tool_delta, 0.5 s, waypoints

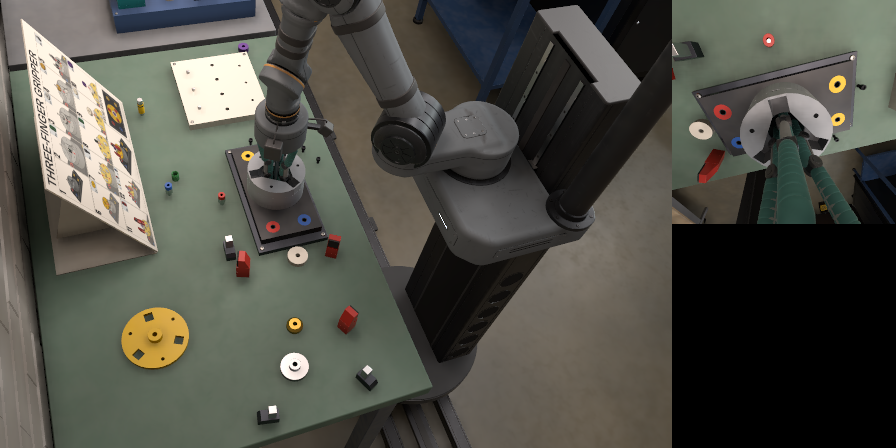R 8 1080 839, -1 100 0, -76 0 65, 15. Base. Camera 1138, 10 82 56, 99 -12 0

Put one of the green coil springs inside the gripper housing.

R499499497500500500515
